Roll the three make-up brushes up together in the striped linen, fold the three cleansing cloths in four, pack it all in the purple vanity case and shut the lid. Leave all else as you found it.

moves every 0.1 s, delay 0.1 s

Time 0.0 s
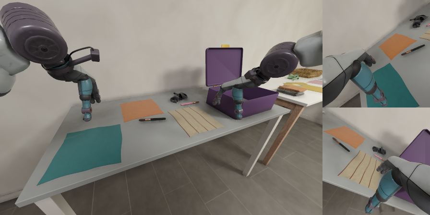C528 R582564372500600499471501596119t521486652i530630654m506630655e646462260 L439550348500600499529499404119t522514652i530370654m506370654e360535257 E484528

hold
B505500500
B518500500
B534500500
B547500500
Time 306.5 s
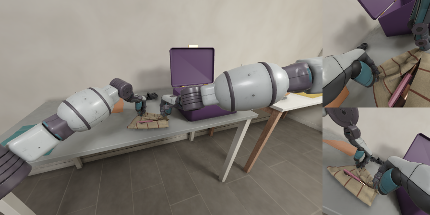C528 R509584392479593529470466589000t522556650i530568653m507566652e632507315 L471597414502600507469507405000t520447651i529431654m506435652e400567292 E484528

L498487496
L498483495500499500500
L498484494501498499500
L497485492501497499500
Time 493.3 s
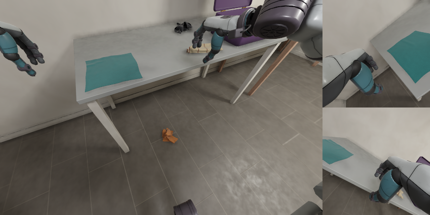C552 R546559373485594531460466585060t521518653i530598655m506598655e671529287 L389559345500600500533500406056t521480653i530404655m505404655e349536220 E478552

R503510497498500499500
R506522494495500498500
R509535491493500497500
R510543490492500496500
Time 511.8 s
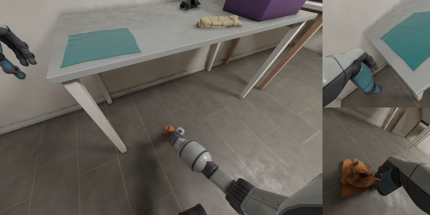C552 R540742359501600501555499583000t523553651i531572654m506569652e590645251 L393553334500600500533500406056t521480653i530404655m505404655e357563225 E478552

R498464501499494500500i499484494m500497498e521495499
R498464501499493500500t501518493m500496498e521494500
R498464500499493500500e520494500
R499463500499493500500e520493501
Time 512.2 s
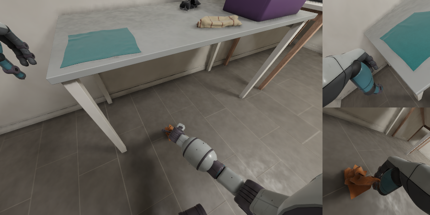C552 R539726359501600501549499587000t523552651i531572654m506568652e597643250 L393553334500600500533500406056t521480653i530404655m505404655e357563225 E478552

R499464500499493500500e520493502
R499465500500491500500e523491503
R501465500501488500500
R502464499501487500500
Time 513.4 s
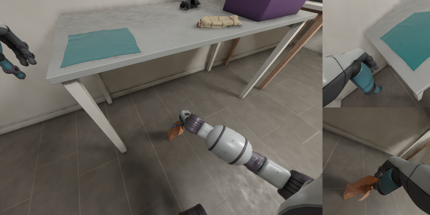C552 R542681358500600505500495600000t523553651i531572654m506568652e632625256 L393553334500600500533500406056t521480653i530404655m505404655e357563225 E478552

R509465497501487500500e535467512
R510464497501487500500i498483494e535463514
R511464497501487500500e534461512
R511467496501488500500i499483494e531461510
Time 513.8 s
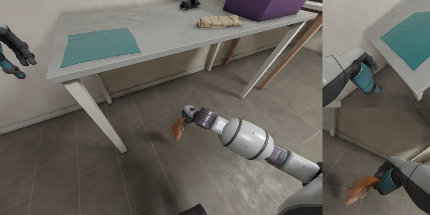C552 R546665356499600507481493598000t523553651i530572654m506568652e646611260 L393553334500600500533500406056t521480653i530404655m505404655e357563225 E478552

R510471497501490501500e528462510
R508478497500492501500t502519492e522468508
R506483498500494500500
R504490499500496500500
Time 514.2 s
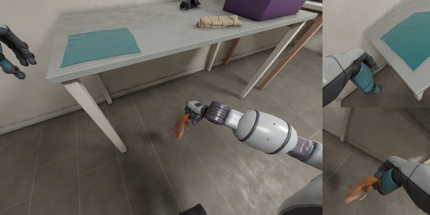C552 R550654355498600508468491594000t523552651i530571654m506568652e658596264 L393553334500600500533500406056t521480653i530404655m505404655e357563225 E478552

hold
hold
R500500500
hold
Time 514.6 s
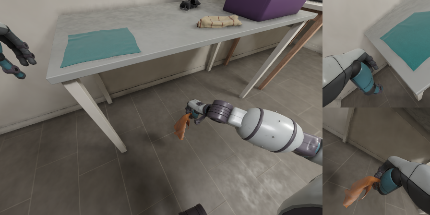C552 R551652355497600508466491593000t523552651i530571654m506568652e660592265 L393553334500600500533500406056t521480653i530404655m505404655e357563225 E478552

hold
hold
R500499500 L500499500
R500494500e497502495 L500494499e504500502
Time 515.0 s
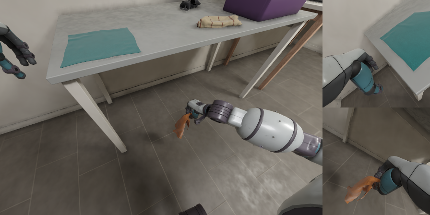C552 R551652354497600508466491594000t523552651i530571654m506568652e660592265 L393553334500600500533500406056t521480653i530404655m505404655e357563225 E478552

R501486501e494501489 L500486499e507496503
R501479500e492497487 L501478499e509489503
R500474500e492493488 L501473499e509484503
R500472500e492490490 L500471500501500501500e509481504
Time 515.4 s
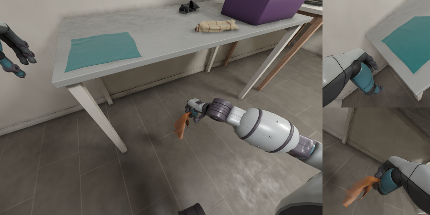C552 R550652357497600508466491593000t523552651i530571654m506568652e657599264 L393552335500600500533500406056t521480653i530404655m505404655e358567229 E478552

R500474500e493488491 L500473500e508481502
R500477500e494487492 L500478500e507481500
R500479501501500500500e494487493 L500479500e507481499
R500479501e494487493 L500479500e507481500
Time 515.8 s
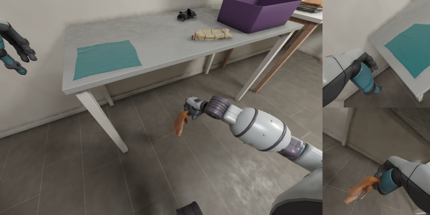C552 R548652360497600508466491593000t523552651i530571654m506568652e653605264 L391552339499600501533501406056t521480653i530404655m505404655e360570233 E478552

R500480500500500500500e494487493 L500480500e506481499
R500480500e494487494 L500481500e506482499
R500481500e494487494 L500482501e507483499
R500482499e493487493 L500482501e508483500
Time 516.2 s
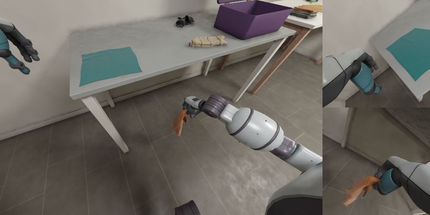C552 R547654364497600509465491593000t523552651i530571654m506568652e649610264 L390554342499600501533501406056t521480653i530404655m505404655e362573236 E478552

R500484499e492488492 L499484501499500500500e508485499
R501488499e491491491 L499489500e508489498
R501496499499500500500e492499492 L500496501e507497500
hold
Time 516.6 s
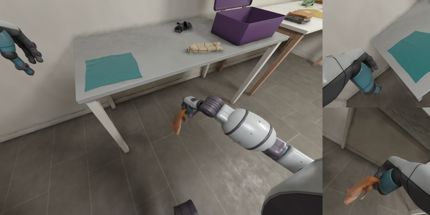C552 R546658366497600508465491593000t523552651i530571654m506568652e645615264 L388558345499600500533500406056t521480653i530404655m505404655e364577239 E478552

hold
hold
hold
hold
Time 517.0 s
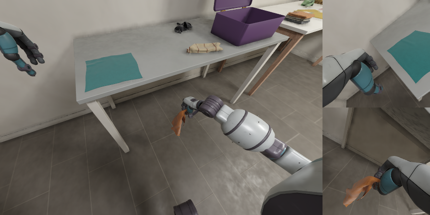C552 R546659366497600508465492593000t523552651i530571654m506568652e644615262 L389559345499600500533500406056t521480653i530404655m505404655e365577239 E478552

hold
hold
hold
hold
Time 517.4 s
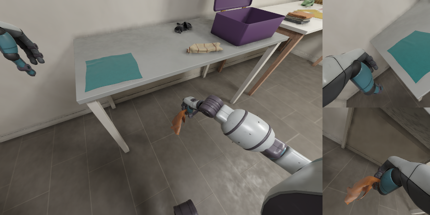C552 R546658366497600508465492593000t523552651i530571654m506568652e644615262 L389559345499600500533500406056t521480653i530404655m505404655e365577239 E478552

hold
hold
hold
hold
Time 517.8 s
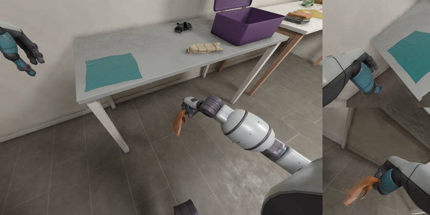C552 R546658366497600508465492593000t523552651i530571654m506568652e644615262 L389559345499600500533500406056t521480653i530404655m505404655e365577239 E478552

hold
hold
hold
hold
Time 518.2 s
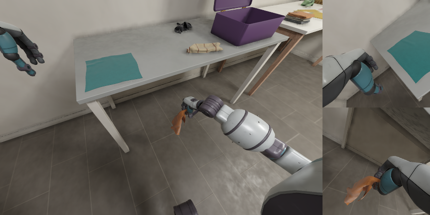C552 R546658366497600508465492593000t523552651i530571654m506568652e644615262 L389559345499600500533500406056t521480653i530404655m505404655e365577239 E478552

hold
hold
hold
hold
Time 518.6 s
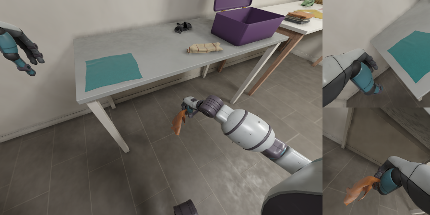C552 R546658366497600508465492593000t523552651i530571654m506568652e644615262 L389559345499600500533500406056t521480653i530404655m505404655e365577239 E478552

hold
hold
hold
hold
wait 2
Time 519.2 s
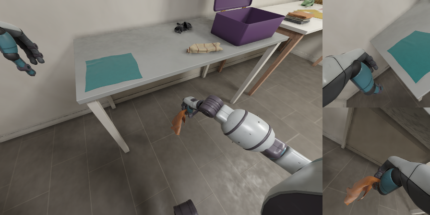C552 R546658366497600508465492593000t523552651i530571654m506568652e644615262 L389559345499600500533500406056t521480653i530404655m505404655e365577239 E478552

hold
hold
R500490501
R501479502501500500500
R501467502
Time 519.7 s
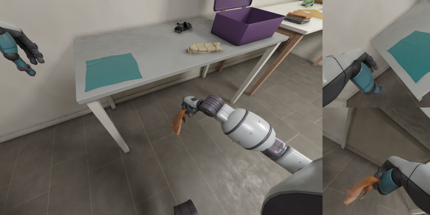C552 R546656366497600508465491593000t523552651i530571654m506568652e644615263 L389559345499600500533500406056t521480653i530404655m505404655e365577239 E478552

R501462502501500500500
R501457503
R502457504501500501500
R501457503
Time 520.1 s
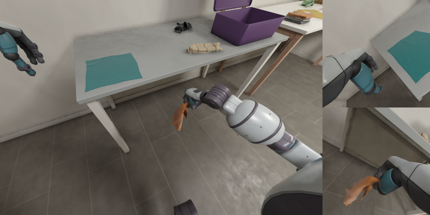C552 R546639368497599510466490593000t523552651i530571654m506568652e647611267 L389559345499600500533500406056t521480653i530404655m505404655e365577239 E478552

R501457503501500500500
R500457503501500500500
R501458503501500500500
R500458502501500501500
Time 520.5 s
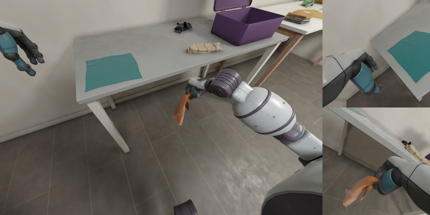C552 R547621369496599512466488593000t523552651i530571654m506568652e649605274 L389559345499600500533500406056t521480653i530404655m505404655e365577239 E478552

R500457502
R500457502501500500500
R499457502501500500500
R499457502501500501500
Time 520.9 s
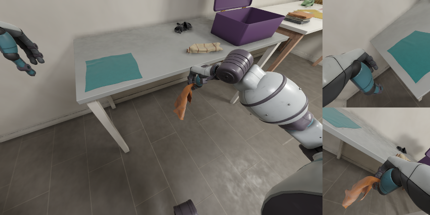C552 R547603370496599513466486593000t523552651i530571655m506568652e649599283 L389559345499600500533500406056t521480653i530404655m505404655e365577239 E478552

R499457501502499501500
R499457501
R499457501501499500500
R498457501501499501500
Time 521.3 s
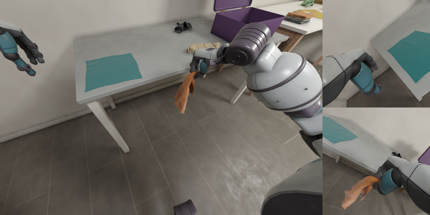C552 R546585371495599516465484592000t523552651i530571655m506568652e649592292 L389559345499600500533500406056t521480653i530404655m505404655e365577239 E478552

R498457501502499501500
R498457501
R498457501501499501500
R498458501501499501500
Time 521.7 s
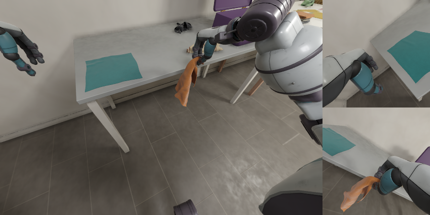C552 R546566371494598518464481591000t523552651i530571655m506568652e647584301 L389559345499600500533500406056t521480653i530404655m505404655e365577239 E478552

R497459502502499501500
R496458503502499501500
R496457504502499501500
R494455507503498501500
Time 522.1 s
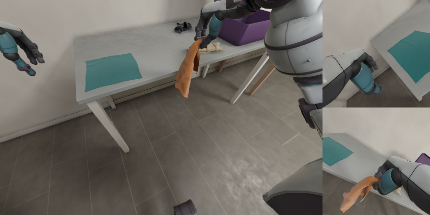C552 R544548372492598520463478590000t523552651i530571655m506568652e644576311 L389559345499600500533500406056t521480653i530404655m505404655e365577239 E478552

R492454509503498501500e477482530
R490453512502499501500
R488454513502499501500e482471527
R487457515503498501500e490466520
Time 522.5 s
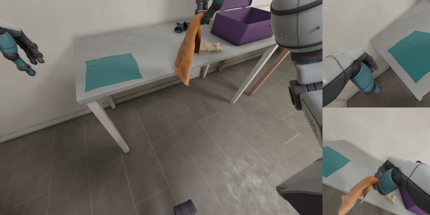C552 R540529377490597523461475589000t523552651i530571655m506568652e634567324 L389559345499600500533500406056t521480653i530404655m505404655e365577239 E478552

R488461516503498502500 L500500499
R487467518503499502500
R485473520503499502500
R484480521503499501500
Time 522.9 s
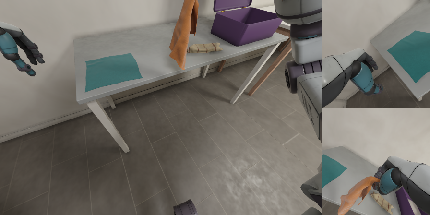C552 R535513384488596526460471587000t523552651i530571655m506568652e627556333 L388559345499600500533500406056t521480653i530404655m505404655e364577239 E478552

R485485522502499501500
R484489524502499501500
R482490528
R479491532
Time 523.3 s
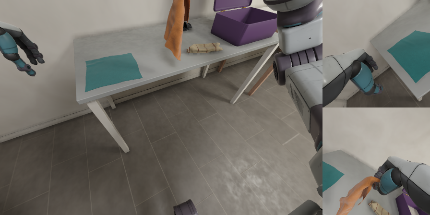C552 R527507394487595528459469586000t523552651i530571655m506568652e617552339 L388559345499600500533500406056t521480653i530404655m505404655e365577239 E478552

R477491535502500501500
R476493537
R476495539502499501500
R478496537
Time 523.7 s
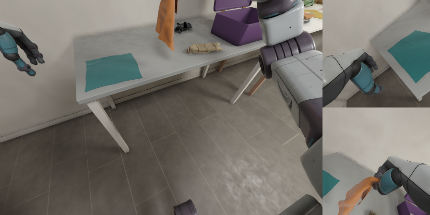C552 R518503409486595529459468585000t523552651i530571655m506568652e606549345 L389559345499600500533500406056t521480653i530404655m505404655e365577239 E478552

R480498534502500500500
R483498527
R487500520
R494499511502500501500
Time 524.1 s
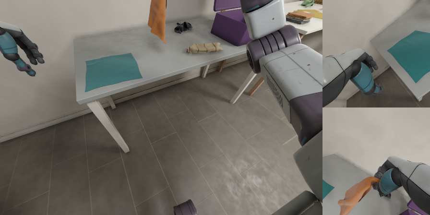C552 R509502422486594530458467585000t523552651i530571655m506568652e595546349 L389559345499600500533500406056t521480653i530404655m505404655e365577239 E478552

hold
hold
hold
hold
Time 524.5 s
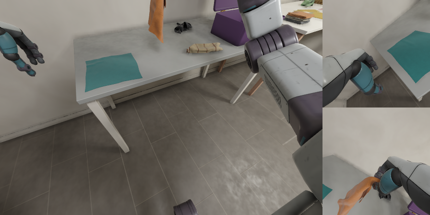C552 R508502424485594531459466584000t523552651i530571655m506568652e593546349 L388559345499600500533500406056t521480653i530404655m505404655e364577239 E478552

hold
E501499
R500500500 E511486
E532459
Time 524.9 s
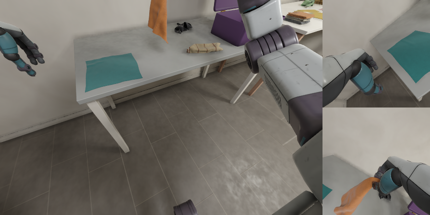C552 R509502423485594531459465584000t523552651i530571655m506568652e594546349 L389559346499600500533500406056t521480653i530404655m505404655e365577239 E478552

E557428
E573407
E574406
E557428
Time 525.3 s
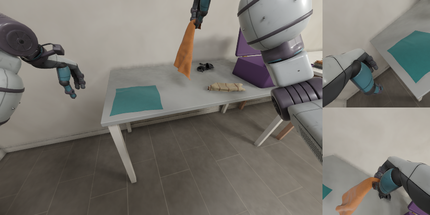C535 R552508414493594534479465591000t523552651i530571655m506568652e618552323 L417565366499600500511500401056t521480653i530404655m505404655e370583267 E491535

hold
hold
hold
hold
